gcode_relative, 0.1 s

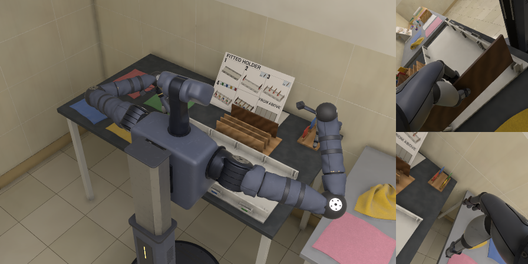R 483 -372 319, 0 0 -100, 100 0 0, 96, tips 15 -12 123, 21 106 124, 4 106 125, -13 107 122, -28 104 102. L 384 327 102, -1 -4 -100, 22 98 -4, 0, tips 21 -43 123, 20 -57 126, 5 -53 125, -13 -50 121, -27 -51 110. Base. Camera -742 -638 1336, 62 43 -66, 59 -81 2

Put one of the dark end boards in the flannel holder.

G4 P0
